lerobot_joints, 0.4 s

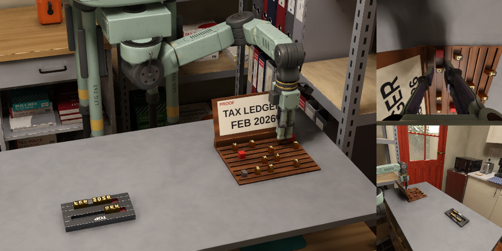R joints -98 102 79 105 75 98 -96, 567 332 50, 0 0 -100, 100 -4 0, 24. Torso joints 598. Base. Camera 1943 -467 998, -81 29 -51, 34 94 0
{"j1.pos": -98.3, "j2.pos": 102.1, "j3.pos": 78.6, "j4.pos": 104.7, "j5.pos": 75.3, "j6.pos": 97.6, "j7.pos": -96.3, "grip.pos": 20, "t1.pos": 598.0, "forward.pos": 0.0, "left.pos": 0.0, "turn_left.pos": 0.0}

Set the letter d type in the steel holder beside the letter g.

{"j1.pos": -98.4, "j2.pos": 101.5, "j3.pos": 79.4, "j4.pos": 105.4, "j5.pos": 76.1, "j6.pos": 96.8, "j7.pos": -96.5, "grip.pos": 20, "t1.pos": 598.0, "forward.pos": 0.0, "left.pos": 0.0, "turn_left.pos": 0.0}
